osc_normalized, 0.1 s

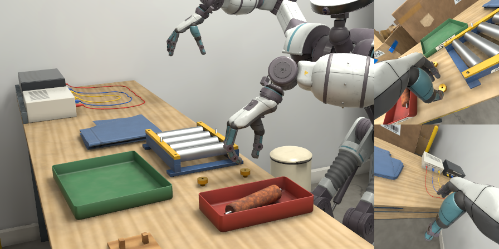R 362 -650 236, 0 0 -100, 71 -70 0, 119, tips 21 -14 152, 30 130 154, 6 130 155. L 800 141 69, -1 1 -100, -96 27 1, 40, tips 22 -27 153, 34 -87 155, 9 -87 155. Base. Camera 1782 1116 575, -60 -75 -29, -77 63 -4

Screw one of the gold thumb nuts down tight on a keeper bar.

[0.000, 0.000, 0.000, 0.000, 0.000, 0.000, -1.00, 0.000, 0.000, 0.000, 0.000, 0.000, 0.000, 0.000, 0.000, 0.000, -0.003, -0.004, -0.012, 0.000, 0.000, 0.000, 0.33, 0.007, -0.025, 0.002, 0.000, 0.000, 0.000, 0.000, 0.000, 0.000, 0.000, 0.000, 0.000]
